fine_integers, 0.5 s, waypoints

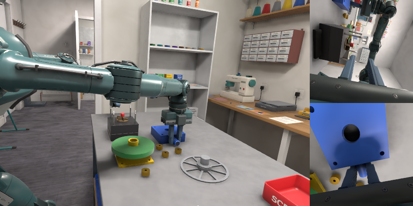R 619 -151 19, 0 -1 -100, 99 -15 0, 21. L 478 127 127, -15 -99 1, 1 0 100, 30. Base. Camera 203 -714 323, 48 85 -22, 88 -48 6
61915,-15117,1891,23767,20501,-87,2093,47841,12677,12742,15618,-1053,-1256,2976,0,0,0

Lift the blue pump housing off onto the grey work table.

61821,-15134,1691,23809,20553,-91,3711,47836,12669,12727,15598,-1043,-1269,2975,-11,-10,0
